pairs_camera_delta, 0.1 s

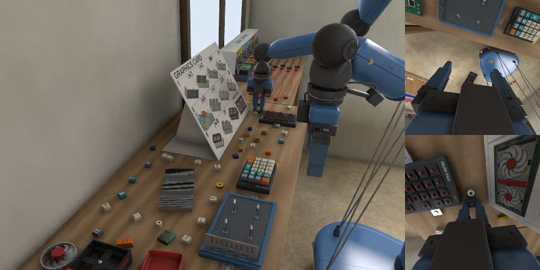R 225 -106 1378, 0 89 46, -94 -16 31, 17. L 228 43 698, 0 88 47, 26 -45 86, 94. Base. Camera 564, 0 -88 -47

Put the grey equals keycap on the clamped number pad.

R: position x=+0 y=-3 z=-2 rotation rx=+0.1 ry=+0.0 rz=+0.1 grip=-5 | L: position x=+0 y=+0 z=+0 | base forward=+0 left=+0 turn_left=+0.0
